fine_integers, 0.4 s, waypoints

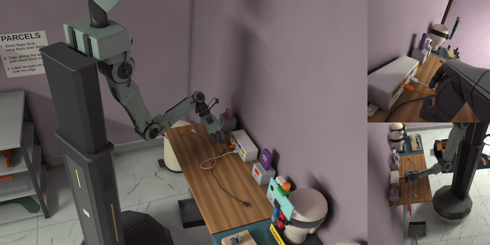R 550 -221 60, 18 -31 -93, -50 -85 18, 13, tips 22 34 129, 23 79 131, 8 53 90, -13 48 79. Base. Camera -644 -1002 1244, 60 53 -60, 67 -74 2
54987,-22089,6013,27657,-7147,3769,1265,2209,3415,12880,2334,7886,13072,826,5293,8977,-1344,4817,7935,0,0,0

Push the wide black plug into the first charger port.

60969,-16665,5401,29374,-4786,4047,1267,2218,3389,12889,2334,7897,13068,826,5294,8987,-1342,4817,7945,-1,0,0
